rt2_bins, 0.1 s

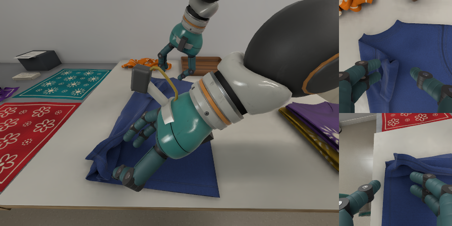R 300 69 860, 0 74 -67, 99 -9 -9, 46, tips 0 -33 146, 12 31 147, -12 31 147. L 598 -12 875, 32 30 -90, -33 -86 -40, 46, tips 0 32 146, 12 -31 147, -12 -31 147. Base. Head 0 42. Camera 192 0 1049, 74 0 -67, 0 -100 0

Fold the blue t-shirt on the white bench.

0 129 124 134 118 129 128 160 128 128 128 128 128 128 128 128 128 127 128 134 122 128 133 162 128 128 128 128 128 128 128 128 128 128 128 128 128 128
